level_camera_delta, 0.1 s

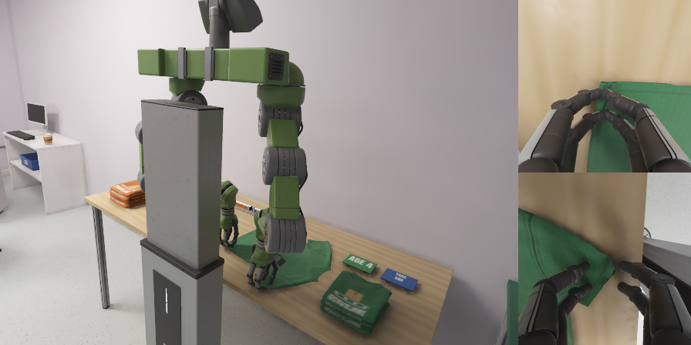R 56 714 977, 0 100 0, -66 0 -76, 40, tips 19 -28 147, 18 28 147, -18 28 147, -18 -28 147. L -94 707 1232, 5 100 5, 62 -7 78, 0, tips 18 0 146, 18 -9 146, -18 -4 144, -18 4 148. Base. Camera 733, 2 29 96, 100 -6 0

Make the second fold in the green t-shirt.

R499503500500500500499i500500500m500500500r500500500 L500500500t501475484i500536477m500531479r500462472 B500500500
